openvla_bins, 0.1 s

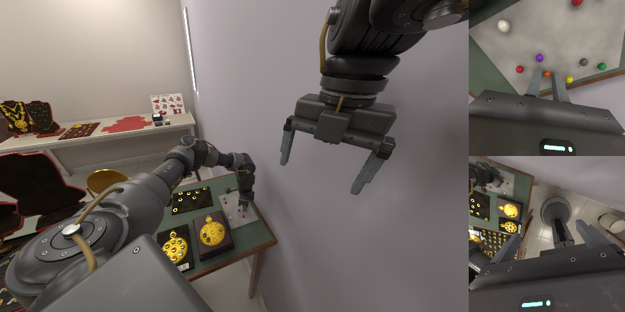R 147 26 278, 0 83 56, 78 35 -52, 110. L 58 272 832, 5 81 58, 22 -57 79, 22. Base. Camera 716, 0 -83 -56

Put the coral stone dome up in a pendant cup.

128 128 128 128 128 128 255 128 128 129 128 128 128 0 128 128 128
